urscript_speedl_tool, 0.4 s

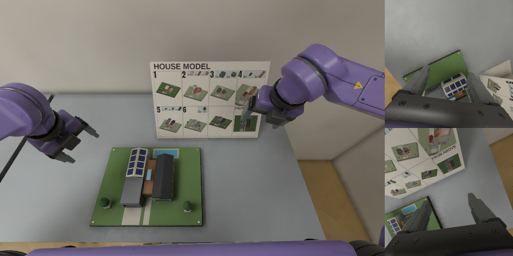R 190 392 306, -5 96 28, 97 12 -22, 80. L -314 439 247, -3 98 21, 56 -15 81, 80. Base. Head -1 55. Camera 1435, 0 82 57, 100 0 0

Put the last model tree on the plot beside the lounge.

speedl(in_tool([0.000, 0.000, 0.000, 0.00, 0.00, 0.00]), a=5) # right
rq_move(37) # right
speedl(in_tool([0.136, -0.080, 0.034, 0.00, 0.18, 0.01]), a=5) # left
rq_move(39) # left
set_base([0.000, 0.000, 0.000])
set_head([0.00, 0.00])
